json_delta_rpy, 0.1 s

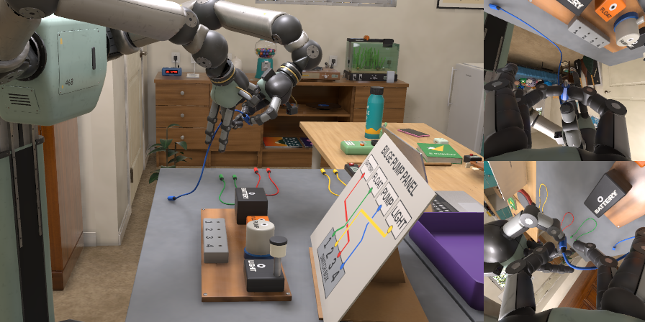R 592 -32 279, 15 69 -71, -48 -58 -66, 29, tips 0 -25 145, 23 103 129, 0 22 147, -23 103 129. L 595 -18 261, -48 -57 -66, 76 -64 1, 5, tips 0 14 128, 23 -78 145, 0 -10 130, -23 -78 145. Base. Camera 953 -1317 551, -26 92 -28, 96 28 3

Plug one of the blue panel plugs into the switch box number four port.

{"right": {"position": {"x": 0.5, "y": 1.1, "z": -0.6}, "grip": 0.16, "thumb": {"thumb_x": 0.0, "thumb_y": 1.0, "thumb_z": 0.0}, "middle": {"middle_x": 0.0, "middle_y": -1.4, "middle_z": 0.0}}, "left": {"grip": 0.00}}
